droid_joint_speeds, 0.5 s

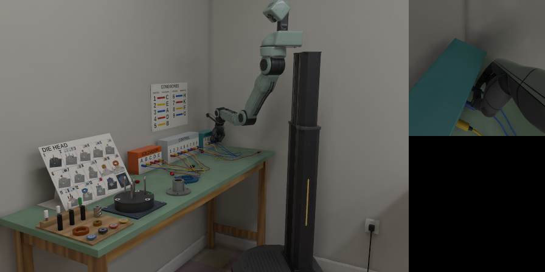R joints 65 31 65 -7 -74 66, 376 -614 43, 43 12 -89, -49 -80 -35, 0, tips 21 43 129, 24 67 132, 8 54 76, -13 51 67. Torso joints 758. Base. Camera 556 2129 586, -4 -98 -18, -100 4 0

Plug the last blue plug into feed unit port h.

[0.00, 0.01, -0.03, 0.00, 0.01, 0.00, 1.00, -0.003, -0.001, 0.000, 0.000, 0.000, 0.000, 0.000, 0.000, 0.000, 0.000, 0.000, 0.000, 0.000, 0.000, 0.000, -0.002]
